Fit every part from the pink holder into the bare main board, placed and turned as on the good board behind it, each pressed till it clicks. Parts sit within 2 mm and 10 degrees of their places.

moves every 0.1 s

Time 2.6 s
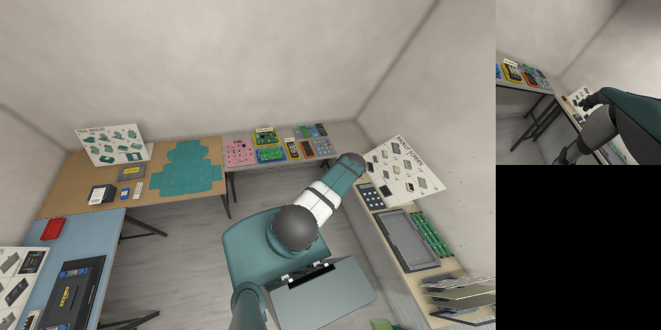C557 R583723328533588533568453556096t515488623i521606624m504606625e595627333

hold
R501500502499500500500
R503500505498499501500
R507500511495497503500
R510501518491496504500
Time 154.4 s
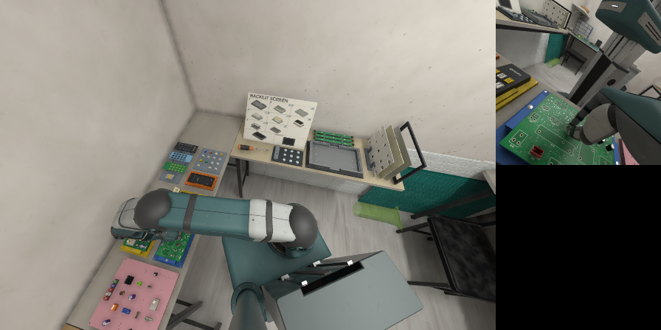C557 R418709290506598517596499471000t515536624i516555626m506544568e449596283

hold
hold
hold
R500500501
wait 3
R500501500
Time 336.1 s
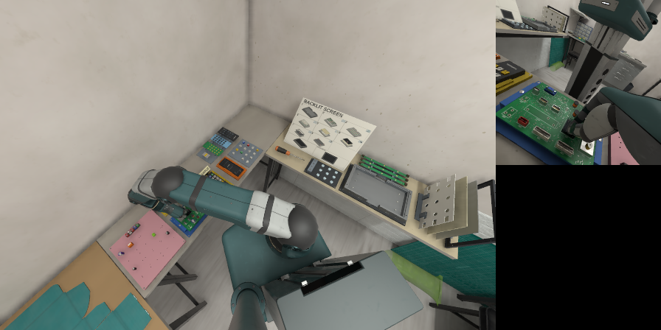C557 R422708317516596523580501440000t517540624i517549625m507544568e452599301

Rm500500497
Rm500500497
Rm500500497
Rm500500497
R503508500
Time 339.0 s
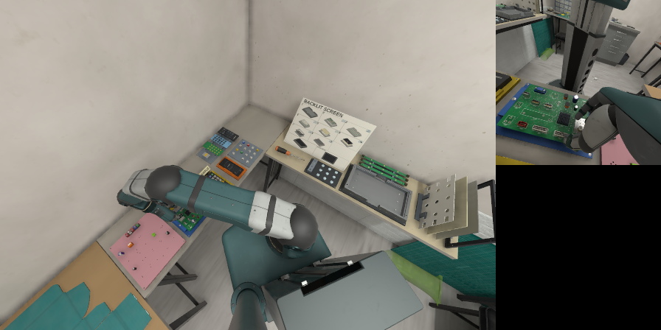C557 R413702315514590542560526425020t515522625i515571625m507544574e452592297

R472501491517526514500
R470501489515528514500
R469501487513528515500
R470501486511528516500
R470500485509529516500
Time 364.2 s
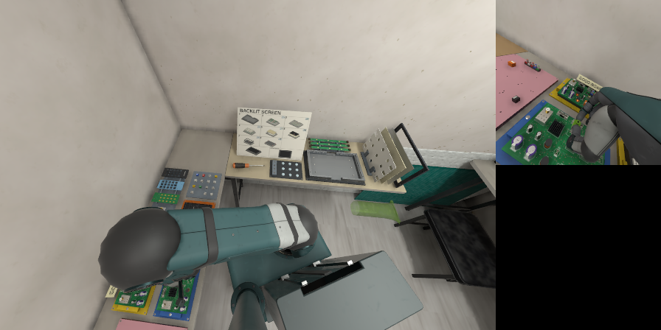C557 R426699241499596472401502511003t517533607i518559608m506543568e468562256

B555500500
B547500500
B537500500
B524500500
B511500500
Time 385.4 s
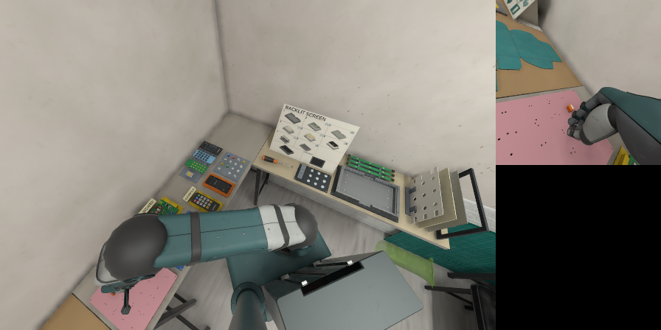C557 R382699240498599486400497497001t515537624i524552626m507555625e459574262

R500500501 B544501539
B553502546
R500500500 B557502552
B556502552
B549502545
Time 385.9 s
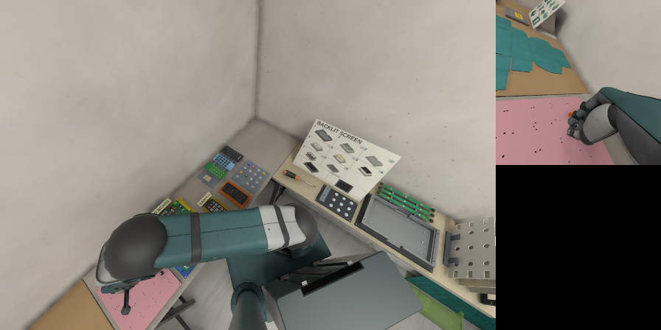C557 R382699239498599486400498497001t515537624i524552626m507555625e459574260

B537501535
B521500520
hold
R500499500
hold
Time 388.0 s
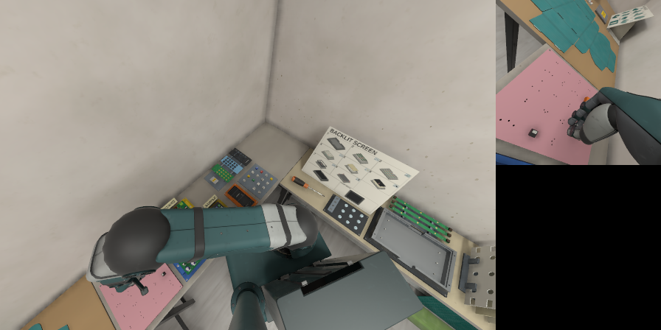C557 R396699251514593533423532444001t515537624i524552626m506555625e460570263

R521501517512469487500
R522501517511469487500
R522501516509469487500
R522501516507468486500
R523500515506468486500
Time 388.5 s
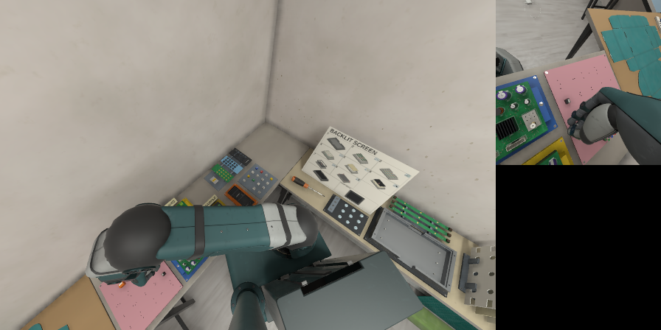C557 R407700261507582557474557422000t515538624i524551625m506555625e460570264

R523500515504468485500
R524500514502468485500
R524500512500468485500
R524500511498468485500
R524500510497469485500
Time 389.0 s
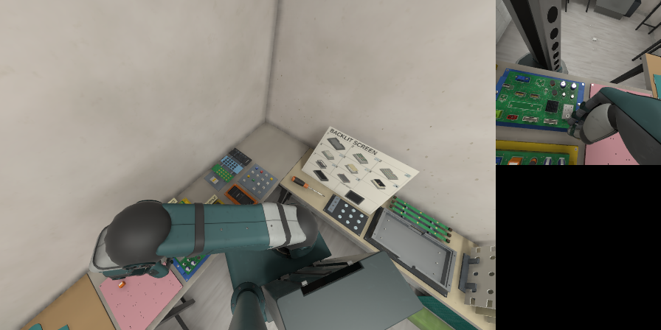C557 R419699268493581559537557426000t515538624i524551625m506555625e460570266

R524500509495469484500
R524499508493470484500
R524499506492470484500
R524499505490471483500
R524499504488471483500
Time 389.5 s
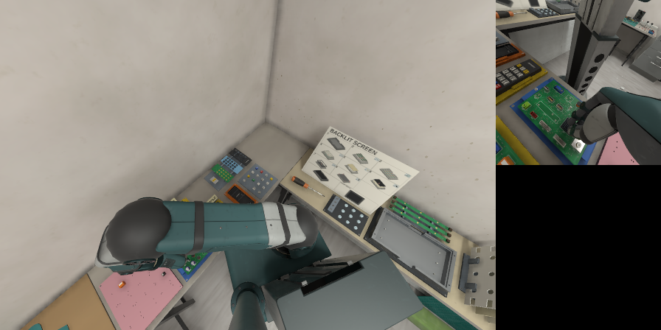C557 R431699272489591541584530455000t515538624i524551625m506555625e460570267

R523499502487472484500
R521499501487476485500
R517501500488480487500
R513506500490485490500
R509512500493490493500
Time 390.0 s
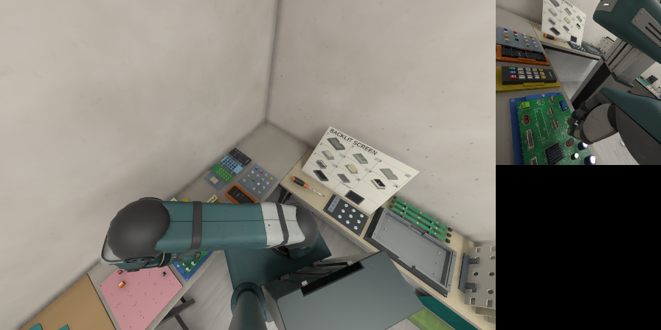C557 R442700272501599517600501491000t515538624i524551625m506555625e458573268

R505516500497495496500
R502518500
R501516500500500500500
R500512500
R500506500
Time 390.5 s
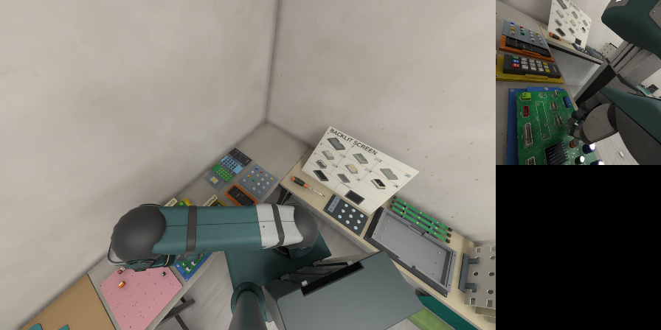C557 R443708271504599514600497495000t515538624i524551625m506555625e455580267

hold
hold
R500501500
R500502500
R500502500
R500502500
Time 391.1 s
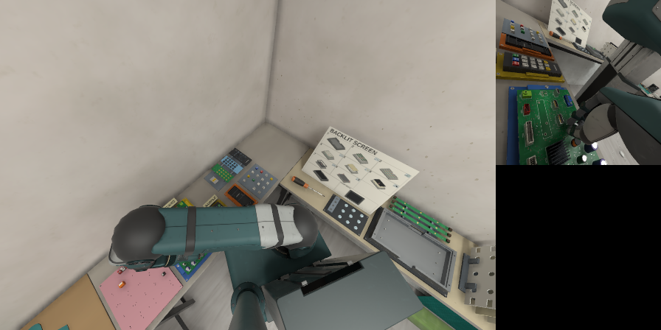C557 R443710271503599514600497495000t515538624i524551625m506555625e454581267

R500502500
R500502500
R500502500
hold
hold
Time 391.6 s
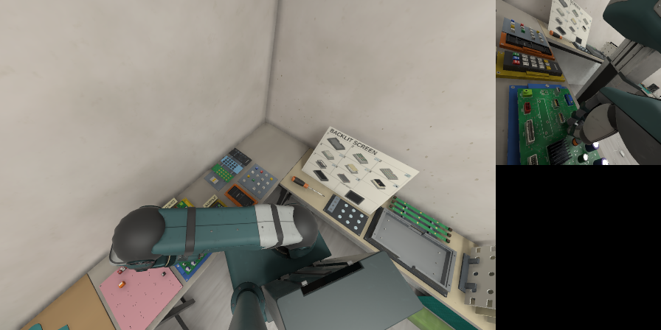C557 R443710271503599514600497495000t516538624i524551625m506554625e454582267

Ri498497499m500497498
hold
Rt500503499i499500500m500500499
Rt500498500i501508501m500504500
Rt500494500i501508500m500507500
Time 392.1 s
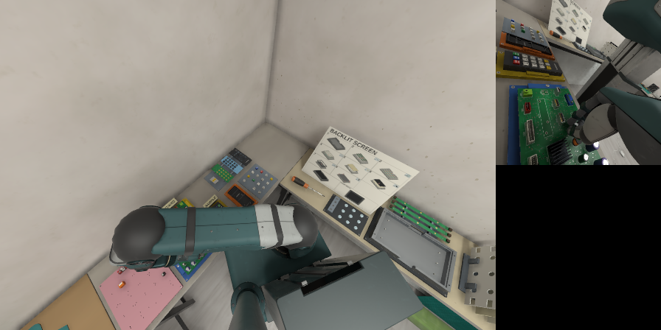C557 R443711271503599514600497495000t516538624i524551626m506555625e454582267

Rt499494500i501512500m501507500
Rt499495500i499507499
Ri499503499m500502500
Rt500499500i499500500
R500499500
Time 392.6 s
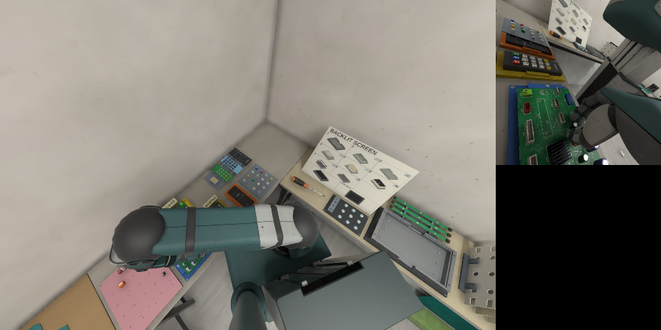C557 R443711271503599514600497495016t515532624i524562625m506562625e454582267

R500496500
R500493500
R501491501
R501491501
R501494501
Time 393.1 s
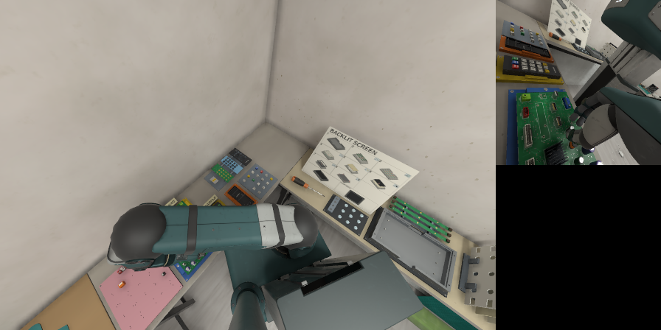C557 R443707272503599514600497495016t515531624i523562625m506562625e455579267

R500498500
hold
hold
Rt500504500i500495500m500496500
hold
Rt500504500i500495500m500496500
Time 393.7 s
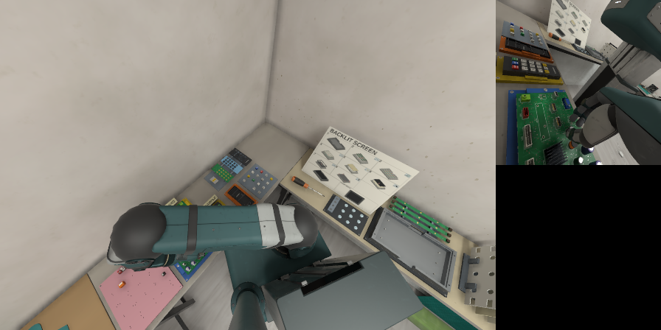C557 R443707271503599514600497495010t515534624i524559626m506560625e455578267

Rt500504500i500494500m500496500
Rt500504500i500495500m500496500
Ri500494500m500496500
Rt500504500m500495500
R500503500t500504500m500495500
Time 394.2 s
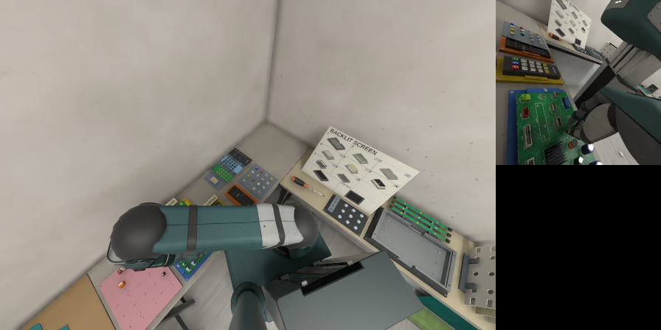C557 R443707271503599514600497495000t515538624i524552626m506555625e455578267

R500506500t500504500
R500507500t500502499i500498499m500499500
R500508500t501510496i499494497m500497498
Rt502520492i497490496m499493497
Rt503526489i496488495m499491496
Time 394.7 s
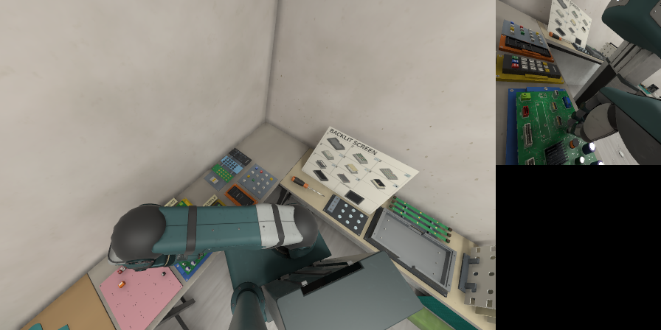C557 R443708271503599514600498495000t515542624i524549625m506549622e455580267

R500506500t503524489
R501506500
R502506500i497487494
Ri497486493
Ri497484493
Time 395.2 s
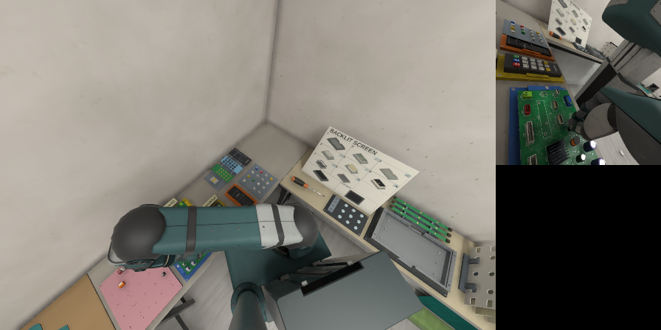C557 R443709271503599514600498495000t516546622i523551626m505546622e455580267

R503507500
hold
hold
hold
hold
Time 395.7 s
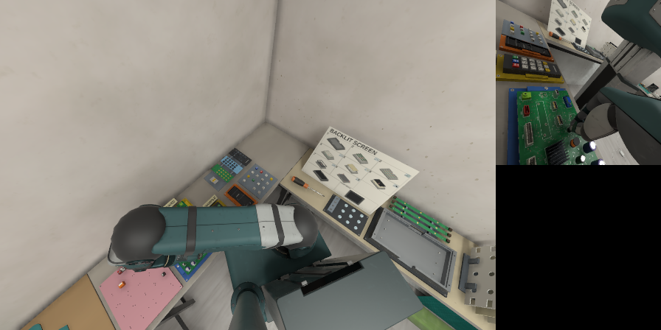C557 R443708271503599514600498495000t515545623i517552626m505545622e454580267

R500500500t503518492i502484494m500497498
R501500500t502506497i504492497m501504501
Rt501492501i506504499m501513503
Rt501487501i505510500m501514503
R501499501t500488502i502506499m501514503
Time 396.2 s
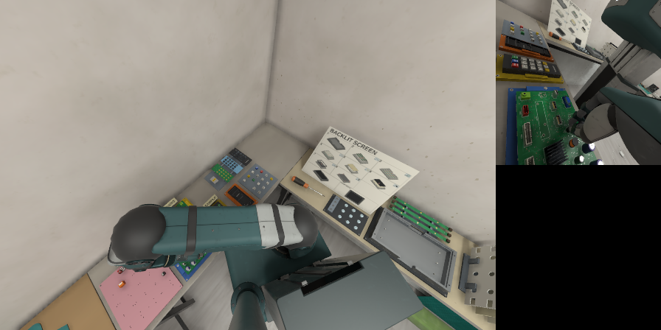C557 R443708271503599514600497495000t515540623i522554626m505554624e455580267

R500496501t500491502i501508500
R500493501t500497501i501503500
R500491500t500499500
R500490500
R500490500
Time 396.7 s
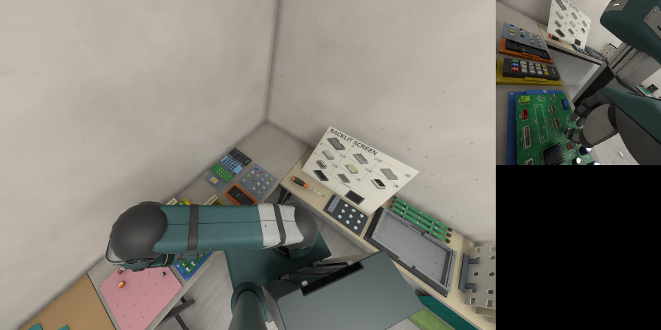C557 R443705271503599514600497495015t515532625i524561626m506561625e456577267

hold
hold
hold
hold
Rt500499500i500503500
Rt499490502i499513503m500493494
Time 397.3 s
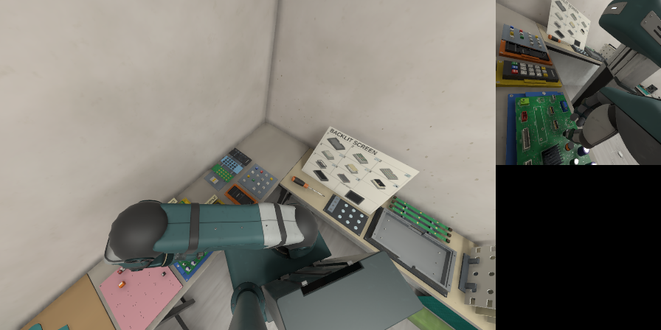C557 R443703271503599514600497495015t515532624i524562625m506561625e457576268

Rt499474502i497529502m499482476
Rt500465500i494536499m500482461
Rt501466497i495531496m500490462
Rt501477496i494518495m501499473
Rm501501487
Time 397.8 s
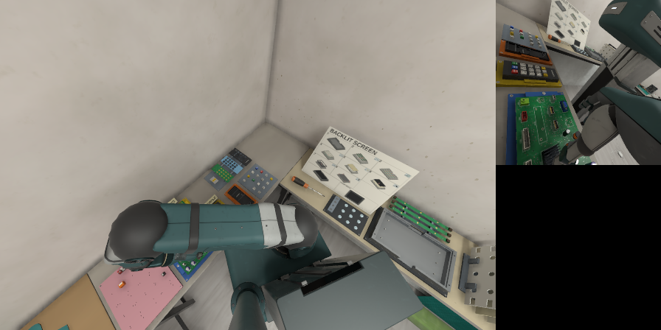C557 R443703271503599514600497495068t515490624i517604625m506543578e457576268

Rm500501494
hold
Rm500500499
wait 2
R501496502501502500500t500513501i500494500
R502492505503504499500t500517501i500489500
R503491509506509498500t500516501
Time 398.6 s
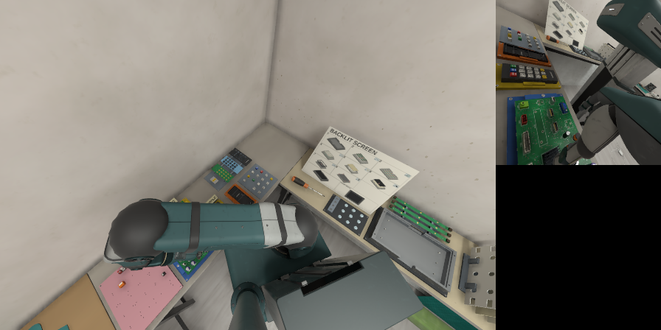C557 R444701272504599515600497492057t515498624i515595626m506544575e457575268

R503493514509513496500t500514500i500490499
R505496519512518494500t500514500i500488500
R507499522516522493500t500513500i500487500
R508501524518524492500t500511500i500487500
R509502524519524491500t500509500i500488500
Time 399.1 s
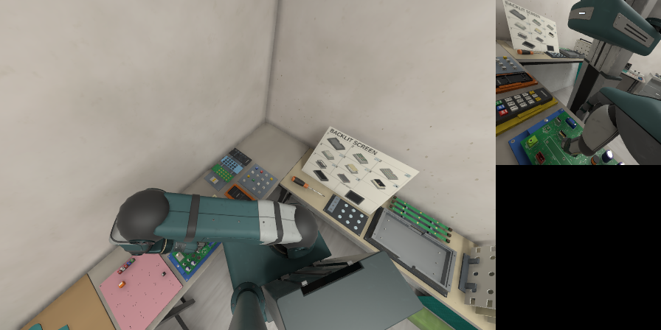C557 R447699283523591534590493458028t515517624i515577625m506544575e454579276

R510502522519523491500t500508500i500488500
R510502520518521491500t500508500i500490500
R509501516515518492500t500508500i500495500
R507501512512514493500t500503500i500497500
R505501508509509495500t500503500
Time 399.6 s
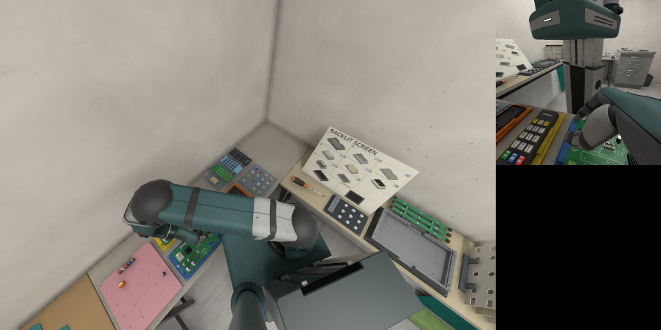C557 R453699294551573545568498427011t515528624i515565625m506544574e451588285

R503501504505505497500t500502499i500496499m500500499
R501500502502502499500t500510497i501488497m500500497
Rt500503499i500497499m500500499
Rt500508498i501492498m500500498
Rt500496502i499507502m500500502
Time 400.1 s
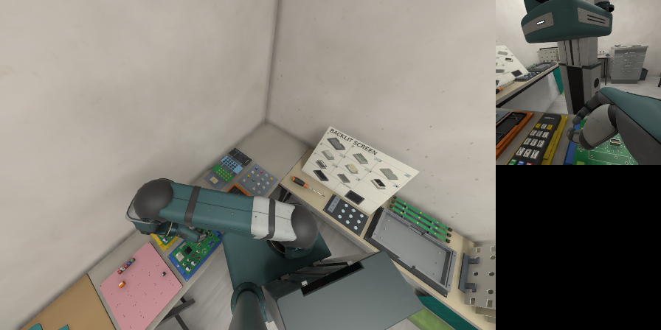C557 R454699295555570546565500424002t515534623i516558624m506544573e451590286

hold
B494500507
B482500519
R501500497 B469499532
B458499541
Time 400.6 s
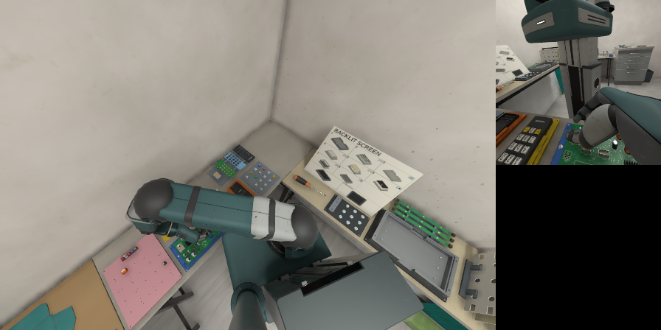C557 R454700295555570546565499424008t515530624i515563625m506544574e451590286

B448498550
R500499499 B441498559
B437497567
B435496571
B436496571
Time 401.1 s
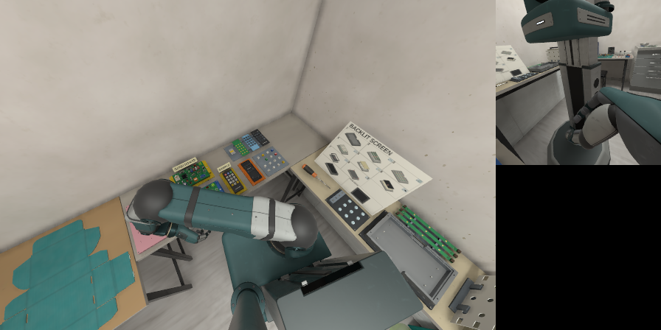C557 R454699295555570546565500424008t515530624i515563625m506544574e451590286

R501500500 B440497565
B446497559
B454498551
B465499538
B477500524
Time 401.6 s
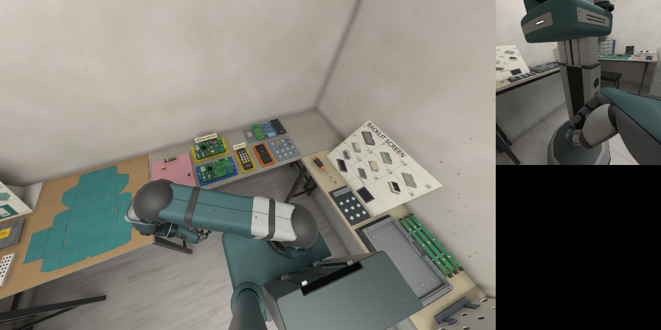C557 R454699295554570547565500424008t515530624i515563625m506544574e451590287

R500500504 B490500512
B504500509
R500501503 B519500517
R500501502 B533501531
B544502544
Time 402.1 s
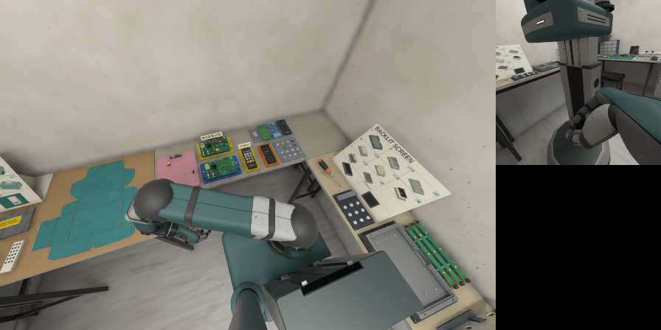C557 R454700295555570546565500424008t515530624i515563625m506544574e451590286

B553503550
B560503553
B564504555
B563504555
B560503551
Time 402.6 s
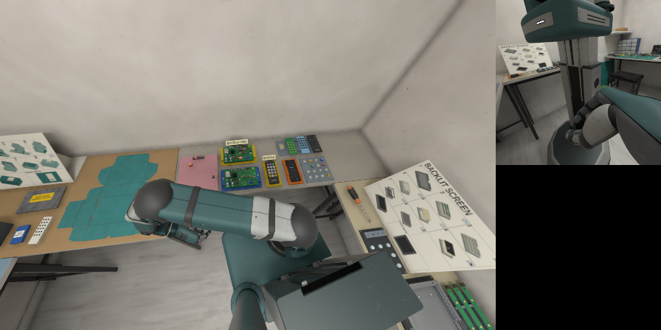C557 R454700295555570546565500424008t515530624i515563625m506544574e451590286

B553503543
B544502537
B532502526
B518501514
R501499499
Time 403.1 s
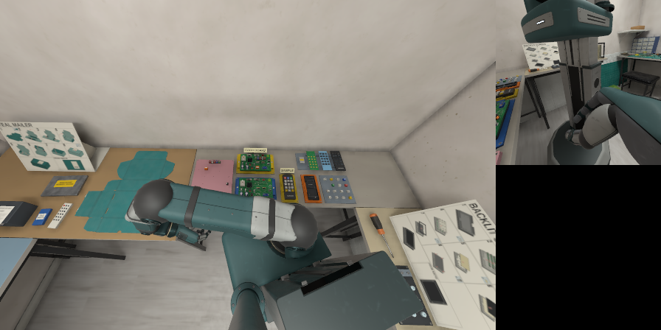C557 R454700295555570546565500424008t515530624i515563625m506544574e451590286

hold
hold
hold
hold
hold
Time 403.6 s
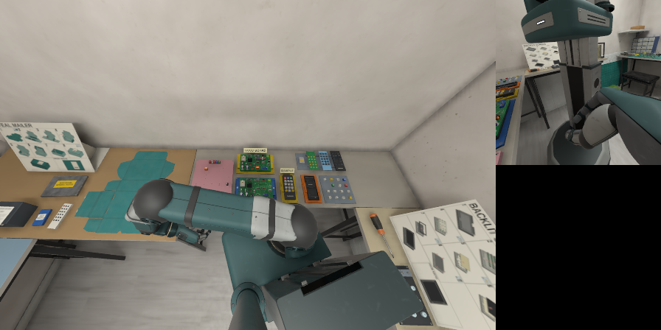C557 R454699295555570546565500424008t515530624i515563625m506544574e451590286

R500500505500502500500
R499500512500504500500
R497500523500507500500
R497500533500511500500
R499500546500515500500
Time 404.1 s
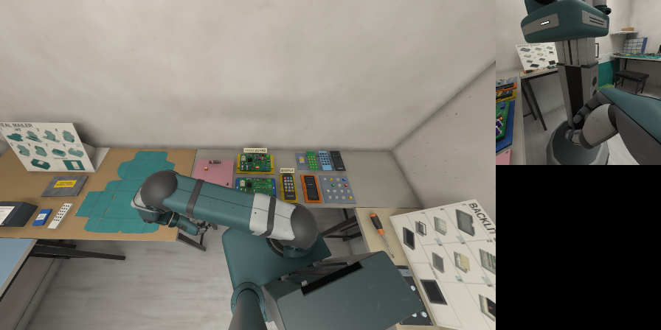C557 R453699304559570540556500417008t515530624i515563625m506544574e452591295

R502500556500518500500
R507500563500520500500
R512500564501520500500
R517500564501520500500
R521500562501519500500
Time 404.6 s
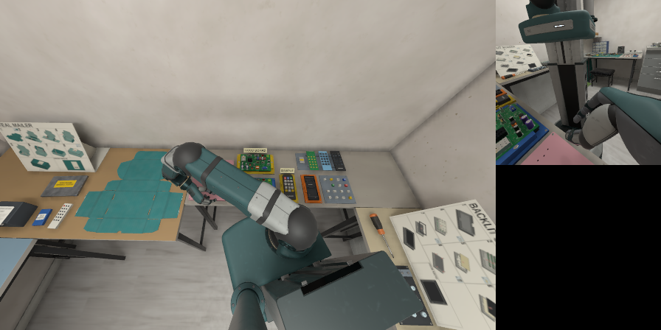C557 R459699336570570516523500403008t515530624i515564625m506544574e462598323

R524501555501517500500
R523502545501514500500
R518507532500510500500
R512513520500507499500
R505518509
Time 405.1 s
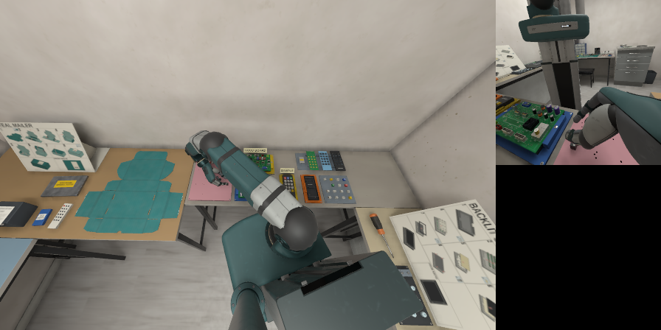C557 R470702358572570499499499400008t515530624i515564625m506544574e475608340

R500519502501501500500
R499517499
R499513499
hold
hold
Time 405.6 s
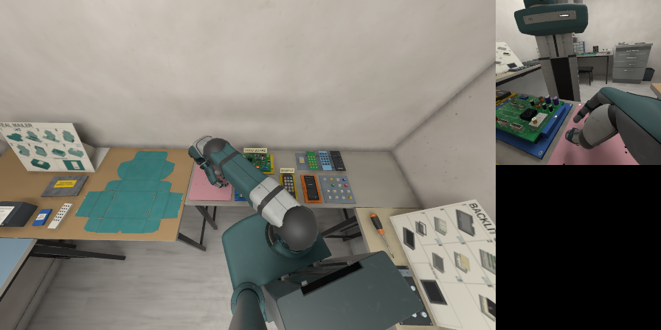C557 R471710359572570498498500400008t515530624i515564625m506544574e475615340

hold
R500500500
R500501500
R500504500
R500507500500500501500
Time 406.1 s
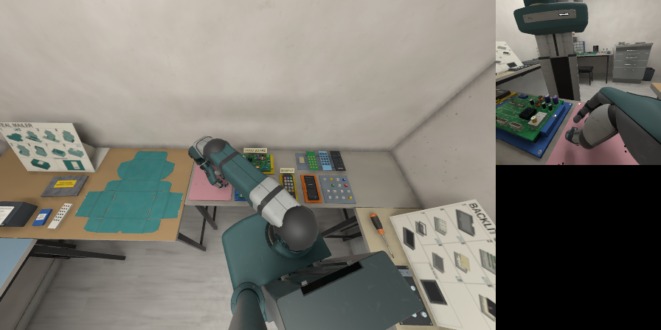C557 R470711359572570499498500400008t515530624i515564625m506544574e475616340

R500509500
R501508500
R500505500
R500503500
hold
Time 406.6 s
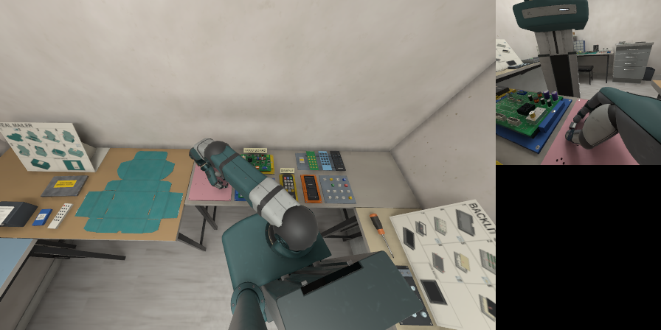C557 R470714359571570499498500400008t515530624i515564625m506544574e475619340

hold
hold
Rt499499500
hold
hold
R500500500
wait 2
Rt499505500i500495500
hold
Ri500494500
Rt500505500i501494500
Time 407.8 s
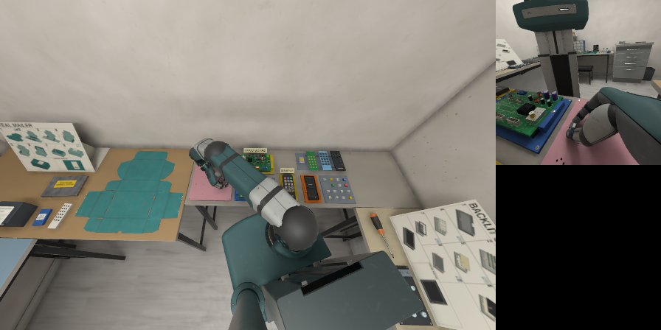C557 R470714359571570499498500400003t516533625i516559626m506544574e475619340

Rt500505500i501494500
Rt500504499i501496499m500500499
Rt500508497i501493497m500500497
R501500500i501492496
Rt500505498i501495498m500500497
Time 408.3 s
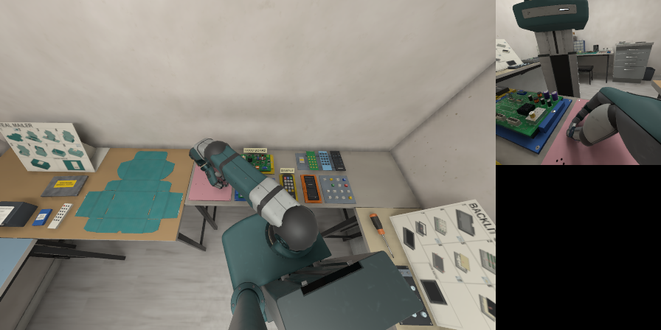C557 R471714359571570499498500400001t516535624i516557625m506544572e475619340

Rt500503499i501497499m500500497
R500499500m500500497
R500498500i500497499m500500497
R500497500
R500496500
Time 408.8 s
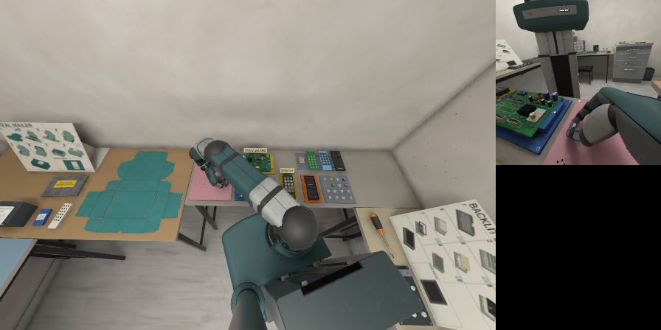C557 R471713359571570499498500400002t516534624i516558626m506544568e475618340

R499493500
R499488500
R500479500
R502469501501501500500
R505462504503504499500
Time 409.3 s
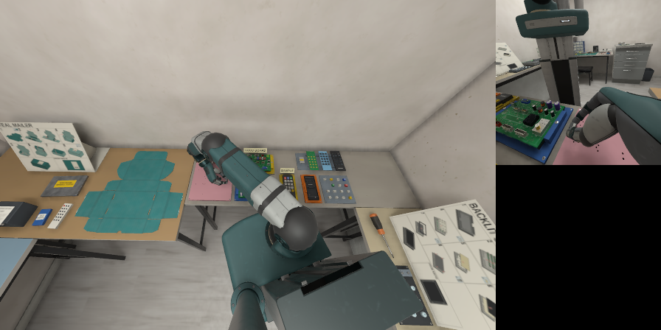C557 R471702359571570499497502400002t516534624i516558626m506544568e475609340

R508458509507507498500
R513461513511512497500
R519466518515517496500t501506498i501495498m500500499
R524476521517521496500i501494498m500500498
R526487522519524495500t501507498i501493498
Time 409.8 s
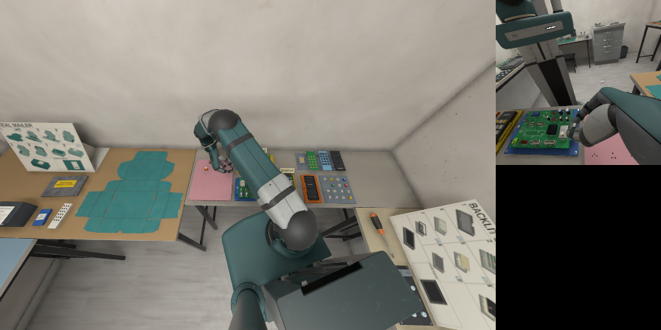C557 R480685367574567495470527409001t516535624i516558625m507544567e485587343

R527495522519525495500m500500497
R528498521519526495500t500507498
R529499520519527495500m500501498
R529500519518528495500m500501498
R529500518518529495500
